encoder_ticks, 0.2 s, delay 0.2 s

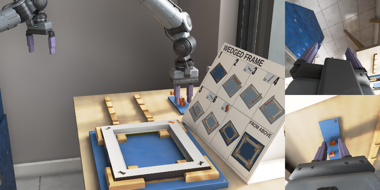R joints 73 66 -119 52 -48 20 53, 397 -677 811, 0 0 -100, -54 84 0, 37. L joints 21 -11 -33 92 6 -115 29, 462 -28 940, 0 0 -100, 0 -100 0, 94. Torso joints 480. Base. Camera -916 -1002 1317, 88 33 -34, 34 -94 -1
2876,2793,694,2636,1500,2275,2654,37,2286,1923,1668,3091,2121,738,2378,94,480,0,0,2048

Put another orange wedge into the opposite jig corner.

2877,2794,694,2637,1499,2275,2653,0,2286,1923,1668,3091,2121,738,2378,94,480,0,0,2048
